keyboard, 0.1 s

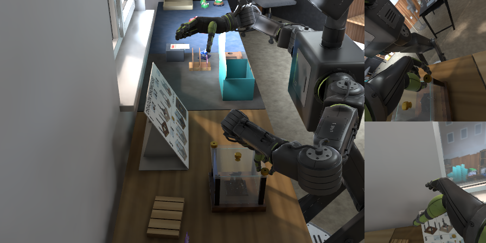R 28 477 1236, -50 48 -72, -86 -35 37, 96, tips 15 -12 123, 21 106 124, 4 106 125, -13 107 122, -28 104 102. L 240 782 920, 1 100 1, -93 1 -38, 2, tips 1 -36 124, 30 -62 126, 7 -44 71, -10 -41 62, -22 -41 56. Camera 1754, -1 54 84, 100 2 0

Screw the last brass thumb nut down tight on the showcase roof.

L> z4 thumb 2 3 0 index -2 -1 -1
